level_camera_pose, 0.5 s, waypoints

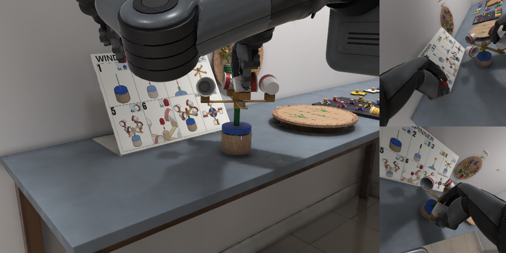R 128 144 881, 0 100 5, -12 -5 99, 35, tips 17 21 124, 26 72 125, 6 73 125, -13 41 60. L -154 76 838, 17 99 -1, -12 1 -99, 11, tips 18 -32 124, 25 -61 124, 6 -59 124, -13 -41 60. Base. Camera 360, 0 28 96, 100 1 0
R532536470500600505488495599035t500500500i500500500m500500500r500500500 L461519459517599499488501401011t500500500i500500500m500500500r500500500 B500500500

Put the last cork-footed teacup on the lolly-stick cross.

R532540470500600505488495599021t500505499i500499500m500497499r500499500 L461519459517599499488501401000t500495498i500502499m500501499
